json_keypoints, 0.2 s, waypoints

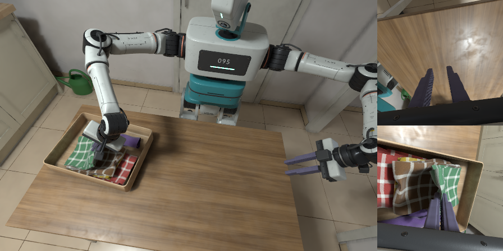R 502 -452 116, -6 -54 -84, -10 -84 54, 3. L 474 298 147, -10 -50 -86, 99 -3 -10, 31. Base. Camera 829 -77 800, -59 -3 -80, -14 99 6
{"right": {"points": [509.2, -387.7, 216.9, 502.8, -442.2, 109.6, 500.4, -461.8, 122.2]}, "left": {"points": [486.5, 358.2, 249.9, 499.4, 297.3, 144.2, 449.1, 299.1, 149.2]}, "base": [0.0, 0.0, 0.000]}

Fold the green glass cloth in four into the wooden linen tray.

{"right": {"points": [511.8, -376.4, 204.9, 504.5, -434.9, 99.9, 502.5, -451.8, 111.5]}, "left": {"points": [486.3, 358.4, 250.0, 499.2, 297.4, 144.4, 448.9, 299.1, 149.3]}, "base": [-0.2, 0.0, 0.000]}
